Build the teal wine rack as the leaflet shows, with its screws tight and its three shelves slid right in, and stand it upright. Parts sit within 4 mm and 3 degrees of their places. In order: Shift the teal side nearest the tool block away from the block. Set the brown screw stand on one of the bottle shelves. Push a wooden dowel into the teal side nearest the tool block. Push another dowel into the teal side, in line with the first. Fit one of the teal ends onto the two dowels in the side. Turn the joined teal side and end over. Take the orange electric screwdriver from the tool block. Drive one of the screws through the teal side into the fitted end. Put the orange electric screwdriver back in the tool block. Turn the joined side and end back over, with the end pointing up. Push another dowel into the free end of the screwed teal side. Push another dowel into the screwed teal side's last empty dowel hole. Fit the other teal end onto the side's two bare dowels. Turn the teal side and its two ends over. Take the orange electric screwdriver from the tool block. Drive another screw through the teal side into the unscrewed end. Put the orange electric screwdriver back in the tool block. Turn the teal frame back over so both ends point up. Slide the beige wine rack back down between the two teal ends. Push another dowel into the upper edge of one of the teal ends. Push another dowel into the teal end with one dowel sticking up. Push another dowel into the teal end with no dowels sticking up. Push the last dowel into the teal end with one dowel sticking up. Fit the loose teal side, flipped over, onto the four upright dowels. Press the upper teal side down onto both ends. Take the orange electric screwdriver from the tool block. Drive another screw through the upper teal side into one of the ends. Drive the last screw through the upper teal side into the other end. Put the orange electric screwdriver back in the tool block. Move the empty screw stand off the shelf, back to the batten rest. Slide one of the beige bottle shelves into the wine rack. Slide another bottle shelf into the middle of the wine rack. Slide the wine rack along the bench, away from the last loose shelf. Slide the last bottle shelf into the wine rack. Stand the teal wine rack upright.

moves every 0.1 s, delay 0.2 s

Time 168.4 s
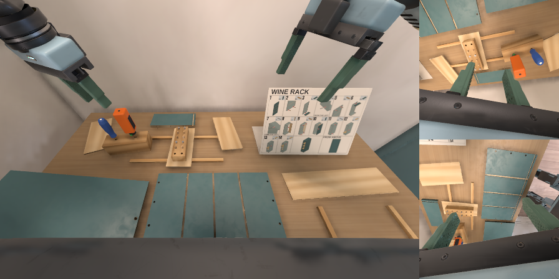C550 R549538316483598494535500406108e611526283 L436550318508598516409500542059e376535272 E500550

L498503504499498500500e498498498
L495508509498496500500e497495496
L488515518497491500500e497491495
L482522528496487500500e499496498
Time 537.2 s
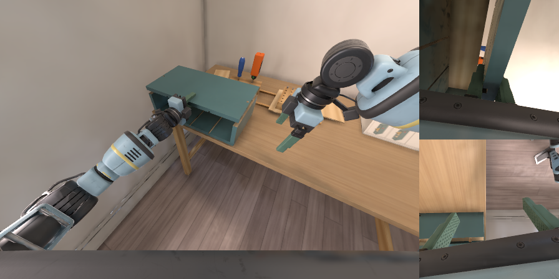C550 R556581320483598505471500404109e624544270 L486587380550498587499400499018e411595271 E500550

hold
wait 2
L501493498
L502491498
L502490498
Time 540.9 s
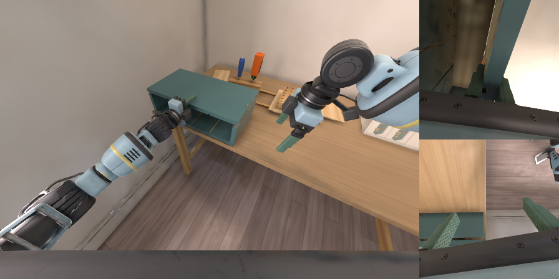C550 R556581320483598505471500404109e624544270 L485589380551500586499400501018e410594272 E500550

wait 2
L500498500
L500500500503500500500
L500501500502500500500
L500503500
hold
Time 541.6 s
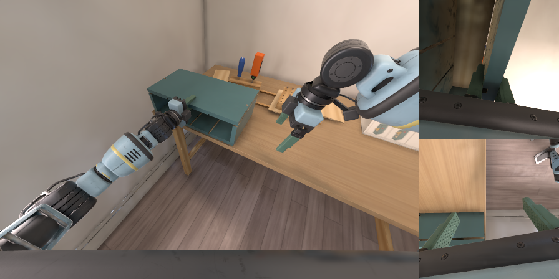C550 R556581320483598505471500404109e624544271 L485590380551500586499400500018e410595272 E500550

hold
L500502500501500501500
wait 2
L500498500503500499500
hold
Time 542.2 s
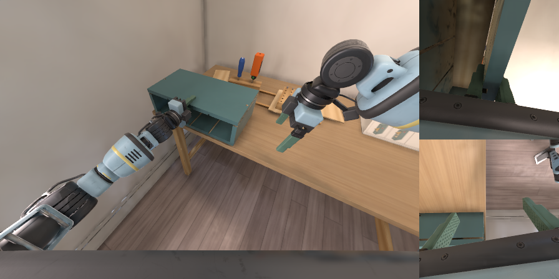C550 R556581320483598505471500404109e624544271 L485590380551499586499400500018e411595272 E500550

hold
hold
L500498500503500499500
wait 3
L500498500503500499540
L500501500499500501540
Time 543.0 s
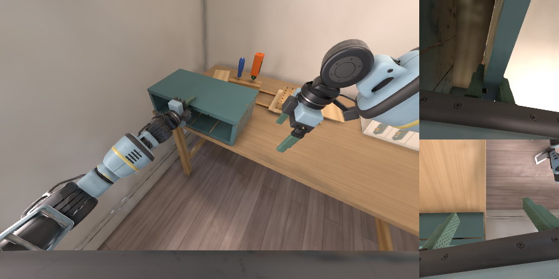C550 R556581320483598505471500404109e624544271 L485590380551499586499400500018e411595271 E500550

L500504499498500502535
L499503500499500501500
hold
hold
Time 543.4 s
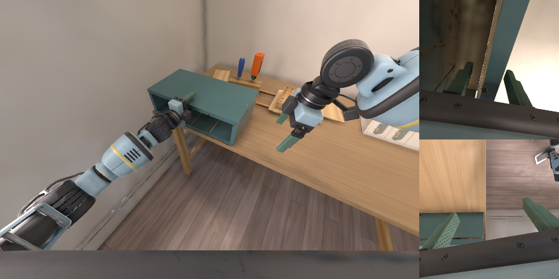C550 R556581320483598505471500404109e625544271 L485591380551502586501400501060e410594272 E500550

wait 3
L500500499
hold
L497499495
L494499490
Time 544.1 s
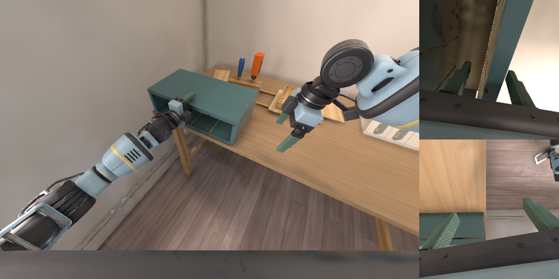C550 R556581320483598505471500404109e624544271 L485591380551501586500400501060e410594272 E500550

L487500479
L480500466
L477497460498500500500
L480493460494500499500
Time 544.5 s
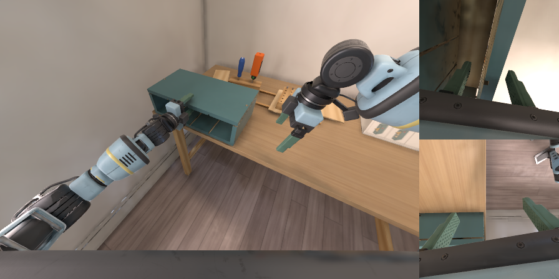C550 R556581320483598505471500404109e624544271 L482591375551501586500400501060e405595268 E500550

L487486465487500498500
L494480470480500498500
L499477474475499498500
L501478475473498497500
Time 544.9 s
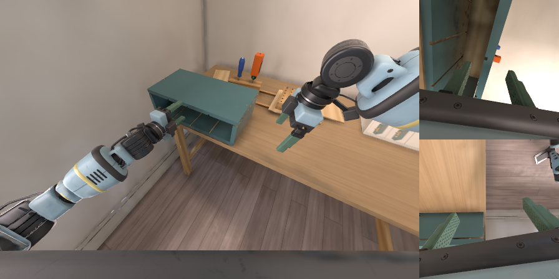C550 R556581320483598505471500404109e625544271 L474586357551512585499401515060e386587261 E500550

L502479474472497497500
L502480473472496498500
L502482473472495499500
L502483473472494500500
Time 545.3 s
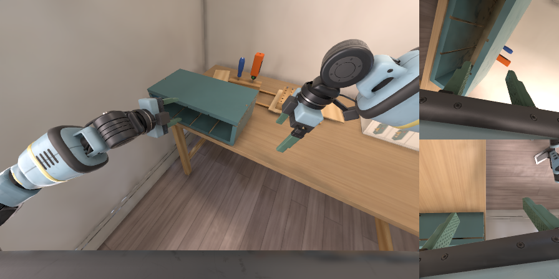C550 R556581320483598505471500404109e624544271 L474577346549542576494414551060e382572268 E500550

L501485473472493501500
L501486473473491501500
L501488473474490502500
L501490472474489503500
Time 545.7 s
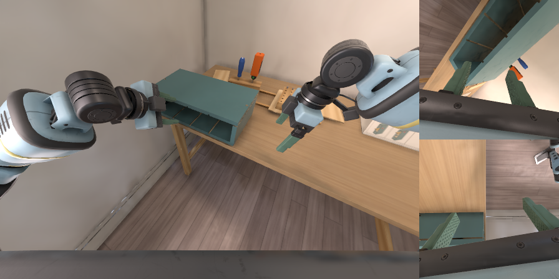C550 R556581320483598505471500404109e624544271 L474571334542570558487441580060e387562276 E500550

L500492472474488505500e519478519
L500493472475488506500e518476517
L500494472476487506500e513472513
L500496473478487507500e508468509
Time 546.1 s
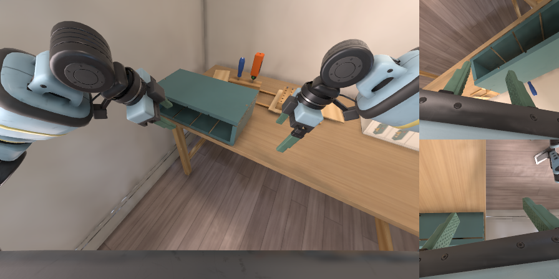C550 R556581320483598505471500404109e624544271 L474567322530589534475473593060e394554283 E500550

L500497478482489506500e507471506
L500499485487493504500e504481503
L500500492493496502500
hold
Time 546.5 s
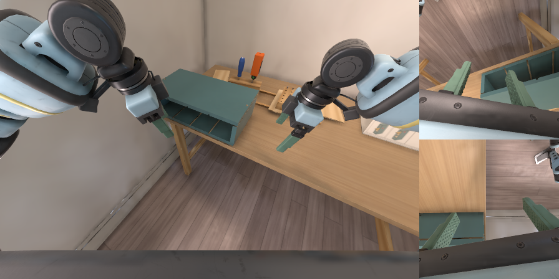C550 R556581320483598505471500404109e624544271 L474566312517598511460497592060e396543286 E500550

hold
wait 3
L500502500
L500503500
hold
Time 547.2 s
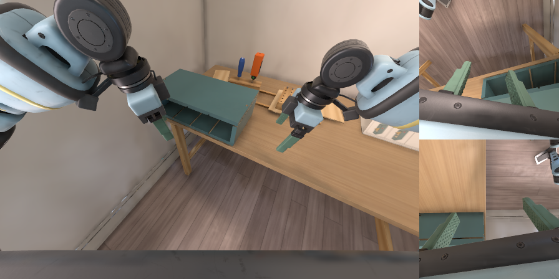C550 R556581320483598505471500404109e624544271 L474566311516598507458500591060e397542286 E500550

hold
hold
B504501496
B515505486
B528509473
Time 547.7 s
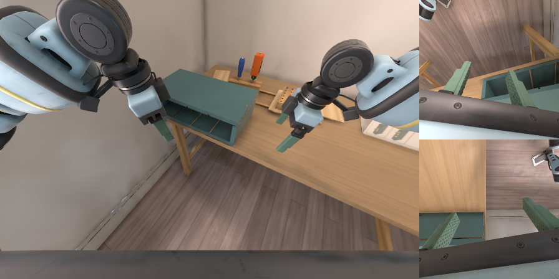C550 R556581320483598505471500404109e625544271 L474566311516598507458500591060e397543287 E500550

L499502504499500500500 B540512462
B550515453
B557517447
B560517444
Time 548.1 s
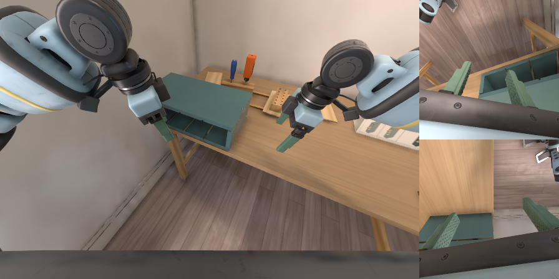C550 R556581320483598506471500404109e625544272 L474566311516598507458500591060e398543291 E500550

B560517444
B556516447
B549514453
L501499499 B539511462
